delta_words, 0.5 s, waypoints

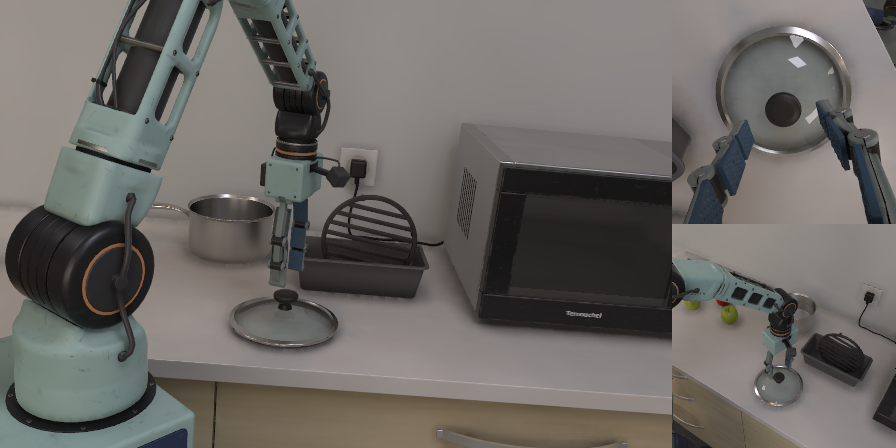R -37 431 1084, 0 100 0, -32 0 -95, 66. Camera 537, 3 31 95, 100 -9 0

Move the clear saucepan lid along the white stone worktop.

R down 38 tipaway 0 close 9
